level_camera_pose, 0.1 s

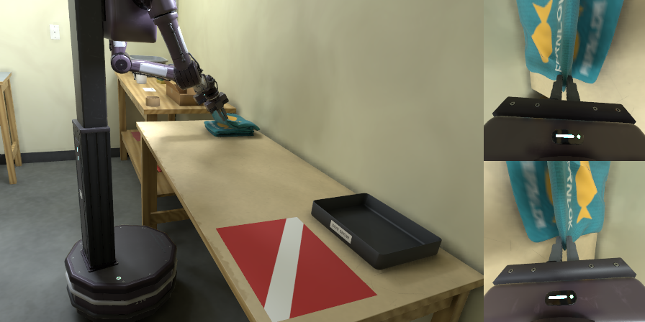R -49 444 1758, 47 84 28, 75 -54 37, 8. L -119 443 1899, 50 84 20, -76 54 -37, 8. Base. Camera 1346, 3 36 93, 100 -9 0
R488611690547584528575446537008 L470611725550584520424554463008 B500500500

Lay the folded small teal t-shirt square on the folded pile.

R485613688548584528575445537007 L468613724551584520425555464007
